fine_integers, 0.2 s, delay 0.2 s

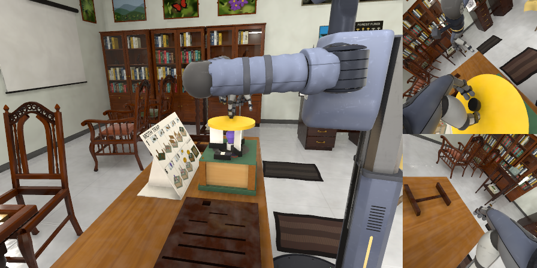R 420 -414 241, 4 3 -100, 63 -78 0, 96, tips 14 -27 114, 21 121 115, 4 122 115, -12 122 112, -28 115 94. L 414 -98 287, -2 -2 -100, -14 99 -2, 34, tips 16 -21 125, 24 -71 126, 7 -70 125, -10 -42 57, -22 -41 52. Base. Camera 167 881 501, 35 -89 -30, -93 -36 -2
42008,-41370,24063,-29486,-10351,-698,9600,1395,-2715,11395,2090,12119,11484,391,12163,11550,-1214,12185,11210,-2774,11550,9369,41448,-9830,28674,2147,-31119,307,3397,1573,-2120,12480,2395,-7068,12597,652,-6966,12537,-1007,-4234,5675,-2175,-4148,5171,0,0,0

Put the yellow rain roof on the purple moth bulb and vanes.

41999,-41363,24074,-29489,-10351,-700,9600,1553,-2767,11379,2095,12115,11488,370,12177,11631,-1218,12182,11215,-2833,11803,9105,42448,-4779,32053,2147,-31116,293,4081,1473,-1920,12480,2387,-7569,12589,666,-7395,12532,-1001,-4067,6334,-2075,-3948,5772,1,1,0
